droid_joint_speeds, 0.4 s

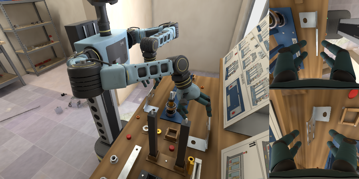R joints 106 44 -106 100 -102 68 56, 579 -175 126, 44 2 -90, -90 -6 -44, 76, tips 19 -46 131, 19 46 131, -19 46 131, -19 -46 131. L joints 97 14 -89 113 -83 91 -83, 325 -28 126, 1 1 -100, -100 4 -1, 37, tips 18 26 131, 19 -27 131, -19 -27 131, -19 26 131. Torso joints 619. Base. Camera 584 -653 543, -43 72 -55, 89 45 -10

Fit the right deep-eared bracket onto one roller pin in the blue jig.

[-0.04, 0.02, -0.02, 0.03, -0.09, -0.05, 0.07, 0.32, 0.000, 0.000, 0.000, 0.000, 0.000, 0.000, 0.000, 0.000, 0.000, 0.000, 0.000, 0.000, -0.03, -0.06, -0.05, -0.02, -0.05, -0.04, 0.07, 0.67, 0.000, 0.000, 0.000, 0.000, 0.000, 0.000, 0.000, 0.000, 0.000, 0.000, 0.000, 0.000, 0.000, 0.000, 0.000, 0.000]
